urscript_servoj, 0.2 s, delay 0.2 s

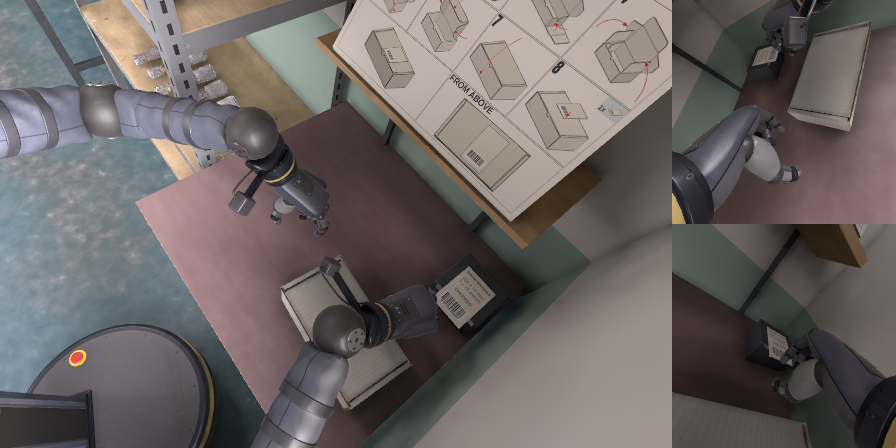R joints 53 15 -54 74 3 -57 51, 741 -81 891, 40 -3 -91, 91 5 40, 14, tips 15 27 124, 15 68 125, 6 43 73, -10 40 65, -21 39 59. L joints 54 32 -47 95 55 -82 15, 582 130 914, -12 3 -99, -85 52 12, 41, tips 15 -8 124, 15 -85 125, 6 -44 74, -10 -40 66, -22 -39 59. Torso joints 673. Base. Camera 470 -164 1528, 26 40 -88, 93 -34 13
servoj([0.9198, 0.2669, -0.9392, 1.2977, 0.0520, -0.9952, 0.8822]) # right
rq_move(219) # right
set_thumb([0.015, 0.027, 0.124]) # right
set_index([0.015, 0.068, 0.125]) # right
set_middle([0.006, 0.043, 0.073]) # right
set_ring([-0.010, 0.040, 0.065]) # right
set_little([-0.021, 0.039, 0.059]) # right
servoj([0.9442, 0.5632, -0.8276, 1.6664, 0.9512, -1.4276, 0.2535]) # left
rq_move(145) # left
set_thumb([0.015, -0.008, 0.124]) # left
set_index([0.015, -0.085, 0.125]) # left
set_middle([0.006, -0.044, 0.074]) # left
set_ring([-0.010, -0.040, 0.066]) # left
set_little([-0.022, -0.039, 0.059]) # left
set_torso([0.673])
set_base([0.000, 0.000, 0.0000])

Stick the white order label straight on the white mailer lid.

servoj([0.8698, 0.2809, -0.9516, 1.2260, -0.2782, -0.7413, 0.9984]) # right
rq_move(215) # right
set_index([0.015, 0.069, 0.125]) # right
set_middle([0.005, 0.044, 0.074]) # right
set_ring([-0.010, 0.040, 0.066]) # right
set_little([-0.021, 0.039, 0.060]) # right
rq_move(143) # left
set_little([-0.021, -0.039, 0.059]) # left
set_base([0.000, 0.000, -0.0006])
